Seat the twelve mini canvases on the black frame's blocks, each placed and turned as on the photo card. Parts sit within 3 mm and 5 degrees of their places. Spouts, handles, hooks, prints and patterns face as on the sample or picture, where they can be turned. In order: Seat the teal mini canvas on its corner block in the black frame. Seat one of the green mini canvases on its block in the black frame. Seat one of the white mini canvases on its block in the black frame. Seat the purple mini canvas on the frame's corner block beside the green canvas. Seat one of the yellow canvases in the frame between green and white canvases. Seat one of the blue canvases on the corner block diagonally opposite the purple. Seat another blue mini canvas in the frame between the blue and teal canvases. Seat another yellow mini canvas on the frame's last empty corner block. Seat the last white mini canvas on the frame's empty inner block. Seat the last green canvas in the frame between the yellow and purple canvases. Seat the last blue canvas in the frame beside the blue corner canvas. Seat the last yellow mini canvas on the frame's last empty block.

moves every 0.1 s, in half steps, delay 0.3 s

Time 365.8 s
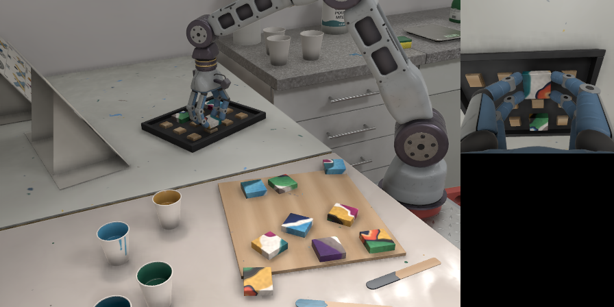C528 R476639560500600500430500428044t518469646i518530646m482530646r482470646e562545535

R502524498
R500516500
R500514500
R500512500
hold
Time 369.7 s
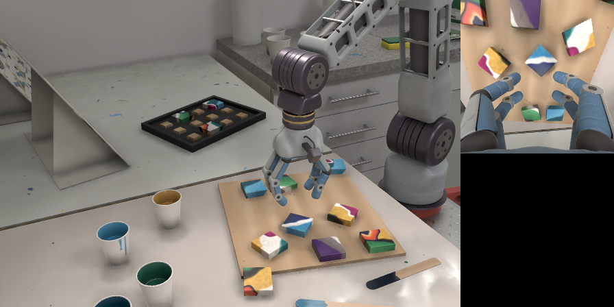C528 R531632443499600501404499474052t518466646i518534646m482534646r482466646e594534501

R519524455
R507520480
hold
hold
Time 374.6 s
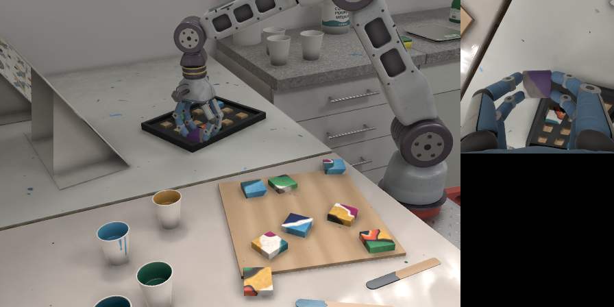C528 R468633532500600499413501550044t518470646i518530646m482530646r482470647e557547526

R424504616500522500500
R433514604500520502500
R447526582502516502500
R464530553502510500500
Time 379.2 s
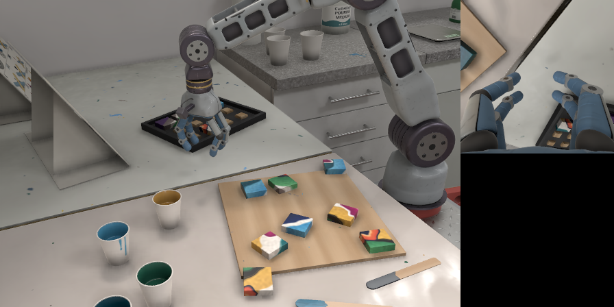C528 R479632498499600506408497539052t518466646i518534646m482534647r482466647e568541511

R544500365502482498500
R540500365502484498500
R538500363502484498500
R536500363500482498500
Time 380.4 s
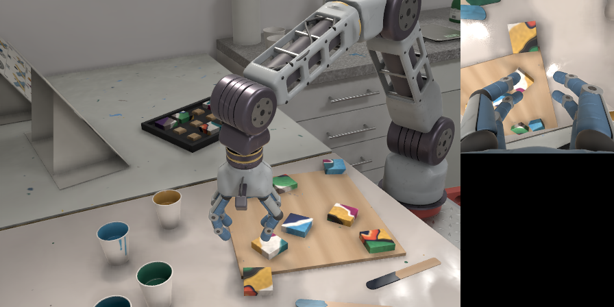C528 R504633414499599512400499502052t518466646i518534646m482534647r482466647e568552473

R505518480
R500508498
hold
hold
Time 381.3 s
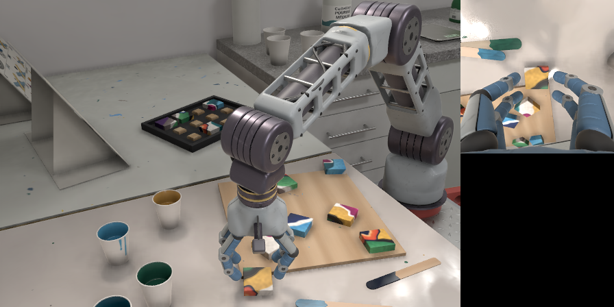C528 R506637402499599512400499497052t518466646i518534646m482534647r482466647e567558465

R500524502m500501500
R498514504
R498510502
hold
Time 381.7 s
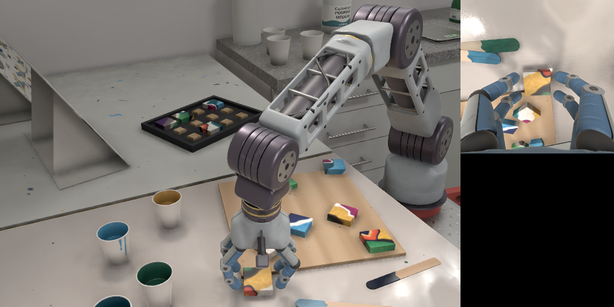C528 R507644402496599516400496497056t518464646i518537646m482537647r482464647e567559463

R500502500
hold
hold
Rt500503500i500497500m500496500r500504500
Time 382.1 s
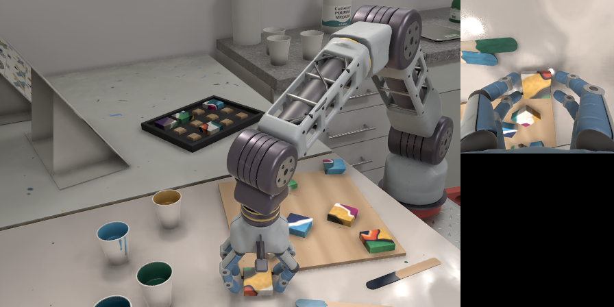C528 R506645402496599516400496497057t518464646i518537646m482537647r482464647e566559463

Rt500505500i500495500m500495500r500505500
Rm500495500r500505500
Rt500504500i500495500m500495500r500505500
Rt500504500i500495500m500495500r500505500
Rt500500501i500499500m500499500r500501500
Rt500503500i500495499m500494499r500506499
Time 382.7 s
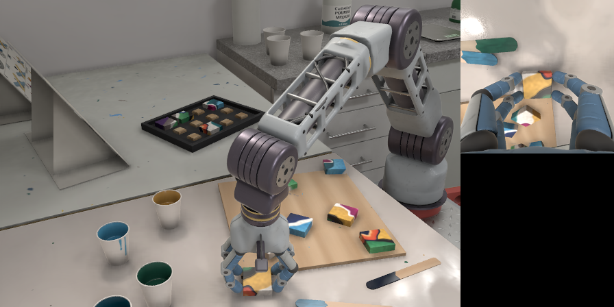C528 R506645402496599516400496497047t518469646i518532647m482532647r482469647e566559463

Rt500504499i500493498m500493498r500507498
R500490500
R500472500i500494499
R495452518
R488440550500496498500
R479446587498490498500
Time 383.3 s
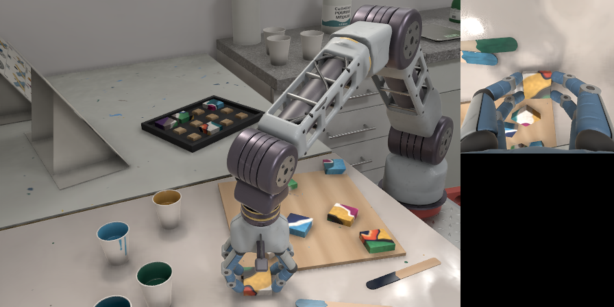C528 R506644402496599516400496497044t518470646i518530646m482530646r482470646e567558464

R472470615498484498500
R468490631498482496500
R466498635498482496500
R466498635498484496500
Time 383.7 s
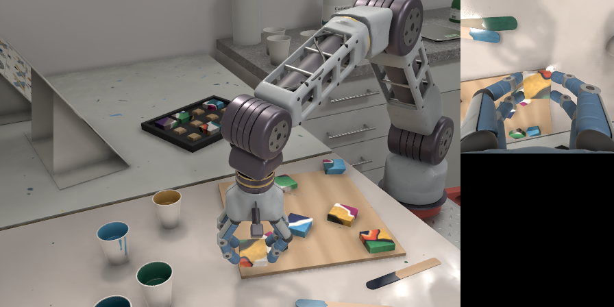C528 R503633415496599514400497492044t518470646i518530646m482530646r482470646e569550475

R466500633498484498500
R466500635498482498500
R468500635498482498500
R468500635498482498500
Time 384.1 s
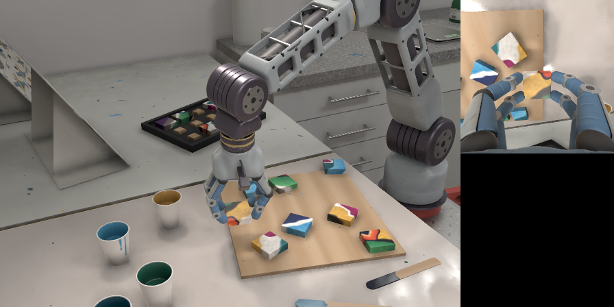C528 R496632443497599512402500480044t518470646i518530646m482530646r482470646e571543491

R466500633498482498500
R466498633498482498500
R466500635498482498500
R468498635498482498500
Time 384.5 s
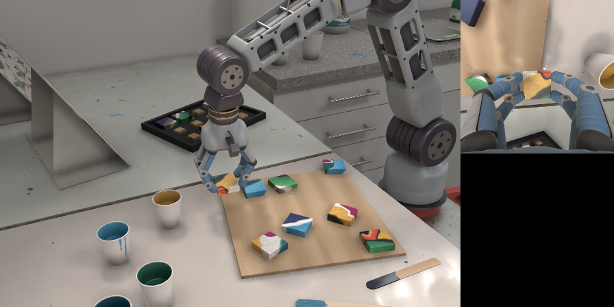C528 R490633470497600509406501467044t518470646i518530646m482530646r482470646e573540503

R468500635498484498500
R468500633498484498500
R466500633498482498500
R466500633498482498500
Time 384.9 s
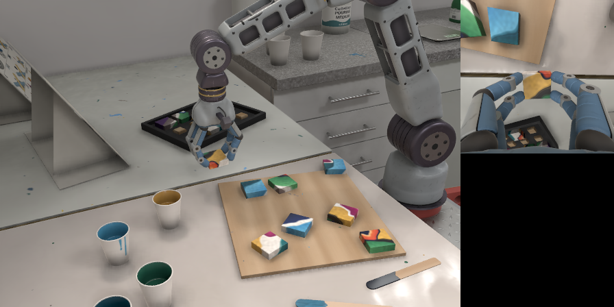C528 R483632498498600506411501455044t518470646i518530646m482530646r482470646e571539513

R466502635498482498500
R468500635498482498500
R468500635498482500500
R468502633498482500500
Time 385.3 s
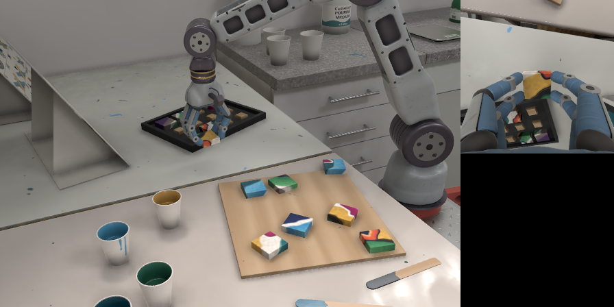C528 R476633526499600503417501445044t518470646i518530646m482530646r482470646e565542522

R468506633498482500500
R470514617500484500500
R477526593500488500500
R484530558
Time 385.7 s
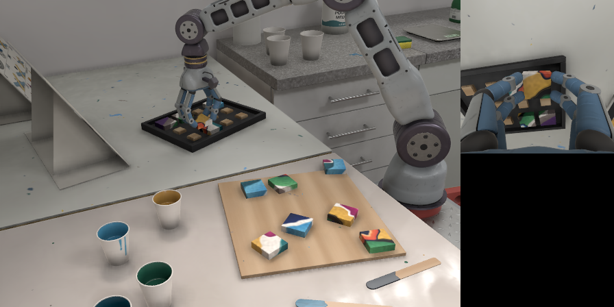C528 R469633554500600501425500434044t518470646i518530646m482530646r482470646e557548534

R493524528500498500500
R498514508
hold
hold
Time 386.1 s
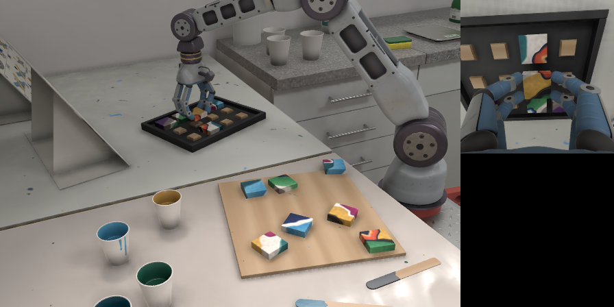C528 R465638571500600500430500429044t518470646i518530646m482530646r482470646e551553541

hold
R500500498
hold
hold
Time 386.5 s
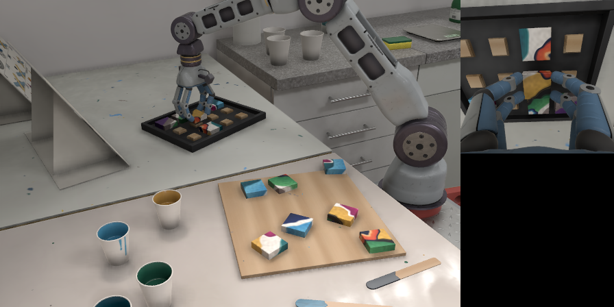C528 R464639571500600500430500429044t518470646i518530646m482530646r482470646e551553541

hold
R500512500
R500524500500498500500
R500526500
R500518500
R500514500
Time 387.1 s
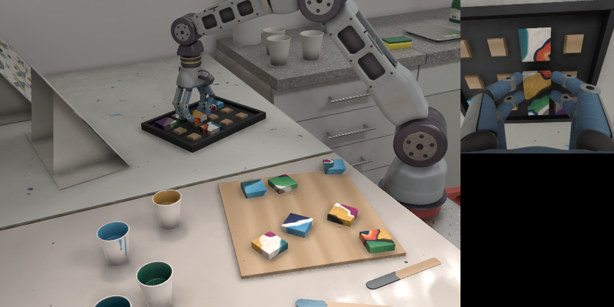C528 R464641571500600500430500428044t518470646i518530646m482530646r482470646e550554541

R500512500
R500508500
hold
hold
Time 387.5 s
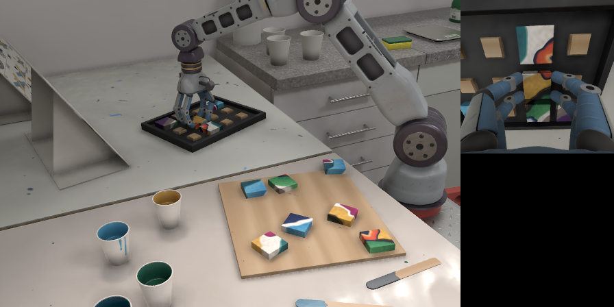C528 R464644571500600500430500428044t518470646i518530646m482530646r482470646e550554541

Rt500502500i500498500m500498500r500503500
R500502500t500499500i500500501m500500501r500500501
Ri500501500m500501500r500499500
Rt500499500
Rt500499500i500501499m500501499r500499499
R500500500t500499500i500501500m500501500r500499500
R500498500t500498500i500502500m500502500r500498500
R500492500
R500478498
R502462492i500501500m500501500
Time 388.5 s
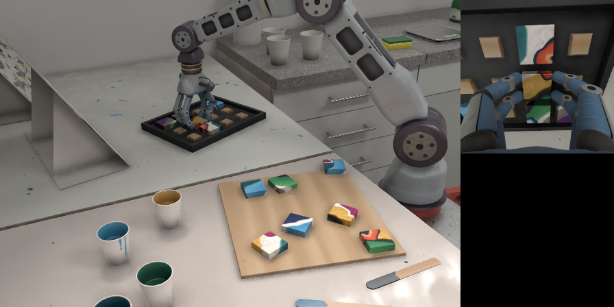C528 R464644571500600500430500428049t518467646i518532646m482532646r482467646e550554541

R517448463500498500500m500501500
R534446429500496500500
R549462399500494500500t500499500
R556484386500492500500
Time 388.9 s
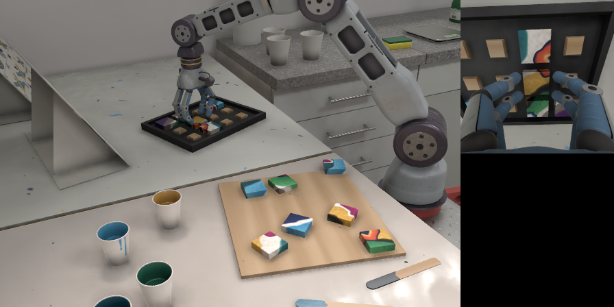C528 R466638568500600500431500428051t518466646i518533646m482533646r482466646e553552539

R558494378500492500500
R560498378498492498500
R558500378498492498500r500499500
R558500378498492500500
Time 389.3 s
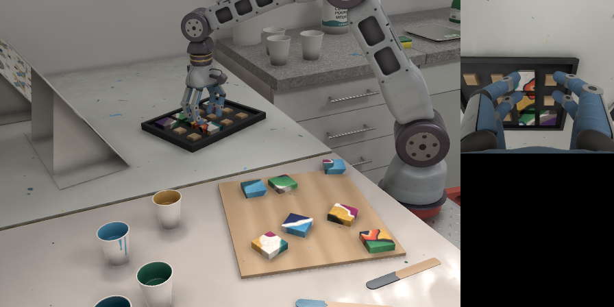C528 R477632546500600501434500425052t518466646i518534646m482534646r482466646e566542528

R558500378500492500500
R560500380498492500500
R558500378498492500500
R560498378498494498500
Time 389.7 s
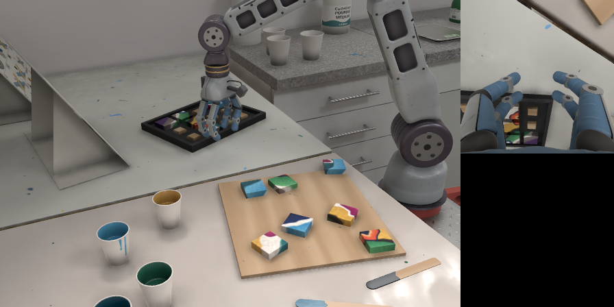C528 R489632520500600501439500421052t518465646i518534646m482534646r482466646e578537519

R560500378498494498500
R558500380498492500500
R558500378498492500500
R558500378498492498500
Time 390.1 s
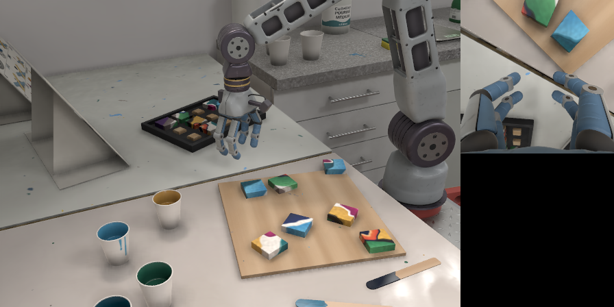C528 R502632495500600500443500418052t518465646i518534646m482534646r482466646e587534514

R558498378498492498500
R558500378498492500500
R558502378498492500500
R556506384498494500500
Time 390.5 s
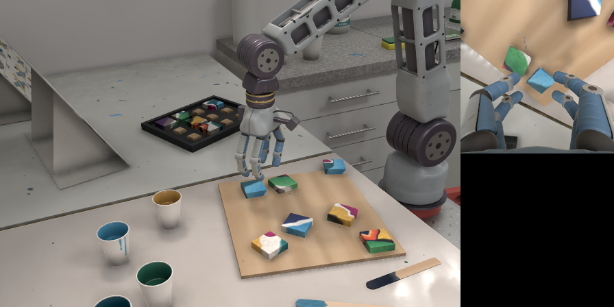C528 R514632470500600500448501415052t518465646i518534646m482534646r482466646e592533509

R545516403498494498500
R534526429
R517526461
R506516484
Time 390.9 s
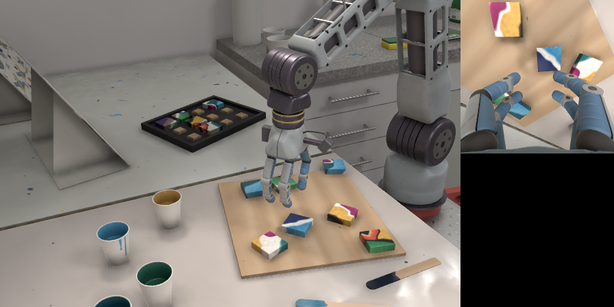C528 R525634447500600500452500412052t518465646i518534646m482534646r482466646e592534502

R500508498
R500502500500498500500
hold
hold
